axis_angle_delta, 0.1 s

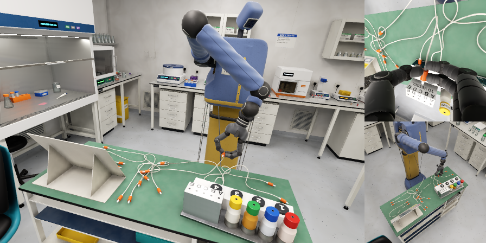R 680 33 194, 14 -32 -94, 3 95 -32, 5, tips 0 -16 159, 15 10 160, -15 13 160. Base. Camera 1572 50 718, -89 -25 -38, -29 95 6

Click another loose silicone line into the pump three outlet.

position: -0.7 3.3 -5.0; rotation: 0.23 0.89 0.39 1.3; gripper: 0.0; thumb: 0.0 1.5 -1.0; index: 0.0 -1.2 -0.7; middle: 0.0 -1.4 -0.8
base: 0.0 0.0 0.0
